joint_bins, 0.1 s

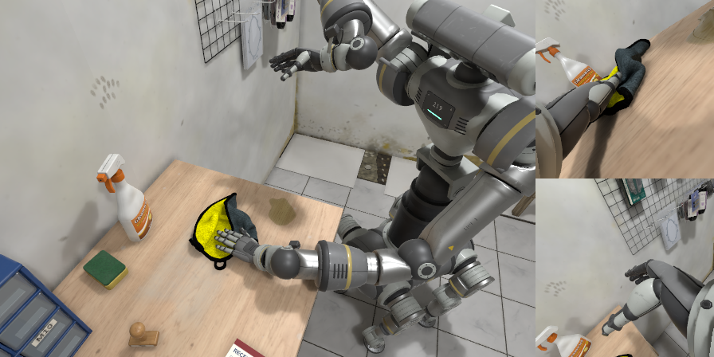R joints 155 45 -120 142 -113 115 23, 489 -238 1271, 92 -10 -38, -14 -99 -6, 81, tips 13 -10 103, 18 89 104, 3 90 105, -11 90 102, -24 88 86. L joints 50 8 -33 63 68 -49 -50, 689 -28 850, 18 -33 -93, -47 80 -38, 24, tips 47 -87 62, 22 -118 84, 4 -129 86, -15 -122 82, -33 -102 74. Torso joints 247. Camera 804 466 1653, -26 -66 -71, -92 38 -1

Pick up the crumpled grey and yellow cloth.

128 128 128 128 128 128 128 255 128 128 128 128 128 128 128 128 128 128 128 128 128 128 128 128 128 128 128 128 128 128 76 128 128 128 128 128 128 128 128 128 128 128 128 128 128 128 128
